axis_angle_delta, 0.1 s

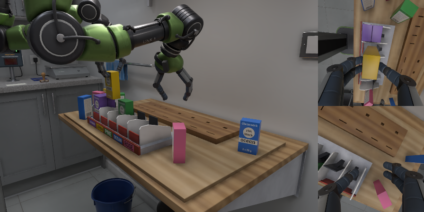R 441 -186 180, 31 6 -95, 54 -83 12, 55, tips 0 -37 146, 12 36 147, -12 36 147. L 344 70 238, 1 0 -100, 100 2 1, 29, tips 0 22 145, 12 -23 147, -12 -24 147. Base. Camera -68 -743 338, 60 76 -25, 78 -62 0

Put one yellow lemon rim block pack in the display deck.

right position: 0.0 0.0 0.0; gripper: 5.6; thumb: 0.0 0.0 0.0; index: 0.0 0.0 0.0; middle: 0.0 0.0 0.0
left position: -0.1 -0.1 -2.4; rotation: -0.43 0.68 -0.59 0.4; gripper: 1.4; thumb: 0.0 -1.1 -0.3; index: 0.0 1.0 -0.3; middle: 0.0 0.8 -0.2
base: 0.0 0.0 0.0
